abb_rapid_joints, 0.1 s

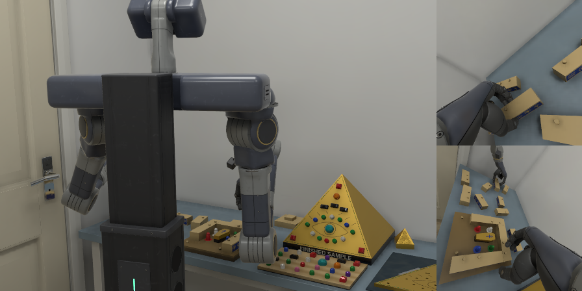R joints 34 5 -37 127 24 -99 -26, 372 -117 932, 0 -1 -100, 76 65 0, 42, tips 15 18 125, 24 75 125, 6 76 126, -10 40 66, -21 40 60. L joints 51 40 -45 68 44 -64 -29, 582 355 835, 0 0 -100, -96 28 0, 30, tips 15 -24 124, 24 -69 125, 6 -69 126, -10 -40 63, -21 -39 56. Torso joints 608. Base. Camera -1164 -520 1423, 94 30 -18, 30 -95 -2
T_ROB_R: MoveAbsJ [33.7,4.6,-37.3,127.5,23.5,-98.5,-25.7], vmax, fine, tool0;
T_ROB_R: g_MoveTo 42.4;
T_ROB_R: Set_thumb [14.7,17.9,124.6];
T_ROB_R: Set_index [23.7,74.9,125.3];
T_ROB_R: Set_middle [6.5,75.6,125.7];
T_ROB_R: Set_ring [-9.7,39.8,66.4];
T_ROB_R: Set_little [-21.0,39.6,59.6];
T_ROB_L: MoveAbsJ [51.0,39.6,-45.1,67.8,43.9,-64.0,-28.9], vmax, fine, tool0;
T_ROB_L: g_MoveTo 29.5;
T_ROB_L: Set_thumb [14.9,-24.4,124.4];
T_ROB_L: Set_index [23.9,-68.8,125.3];
T_ROB_L: Set_middle [6.2,-68.9,125.6];
T_ROB_L: Set_ring [-9.7,-40.2,62.6];
T_ROB_L: Set_little [-20.7,-39.4,56.4];
Set_torso [607.9];
Set_base [0.0,0.0,0.0];

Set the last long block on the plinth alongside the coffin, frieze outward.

T_ROB_R: MoveAbsJ [33.7,4.6,-37.3,127.5,23.6,-98.6,-25.7], vmax, fine, tool0;
T_ROB_R: g_MoveTo 42.2;
T_ROB_R: Set_thumb [14.6,18.0,124.6];
T_ROB_R: Set_index [23.6,74.8,125.3];
T_ROB_R: Set_ring [-9.7,40.0,65.5];
T_ROB_R: Set_little [-21.7,39.4,58.9];
T_ROB_L: MoveAbsJ [51.6,41.6,-45.1,71.8,44.1,-68.4,-25.8], vmax, fine, tool0;
T_ROB_L: g_MoveTo 14.9;
T_ROB_L: Set_thumb [17.1,-50.7,116.1];
T_ROB_L: Set_index [21.6,-55.1,121.5];
T_ROB_L: Set_middle [5.3,-56.0,120.6];
T_ROB_L: Set_ring [-9.7,-40.3,60.4];
T_ROB_L: Set_little [-20.8,-39.5,54.5];
